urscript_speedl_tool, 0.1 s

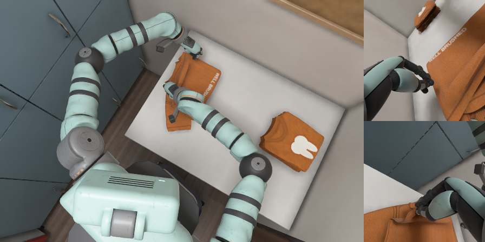R -42 1079 365, -2 99 10, -59 -9 80, 0, tips 11 32 104, 18 40 105, 3 39 105. L 48 1075 521, 11 99 4, -92 8 37, 0, tips 12 -46 102, 21 -42 104, 3 -37 101. Base. Camera 1146, 0 97 23, 100 0 0

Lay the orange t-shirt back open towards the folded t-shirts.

speedl(in_tool([0.000, 0.000, 0.000, 0.00, 0.00, 0.00]), a=5) # right
rq_move(255) # right
set_thumb([0.000, 0.000, 0.000]) # right
set_index([0.000, 0.000, 0.000]) # right
set_middle([0.000, 0.000, 0.000]) # right
speedl(in_tool([0.001, 0.022, -0.003, 0.00, 0.00, 0.00]), a=5) # left
rq_move(255) # left
set_thumb([0.001, 0.022, 0.011]) # left
set_index([0.011, -0.009, 0.011]) # left
set_middle([0.000, -0.011, 0.010]) # left
set_base([0.000, 0.000, 0.00])
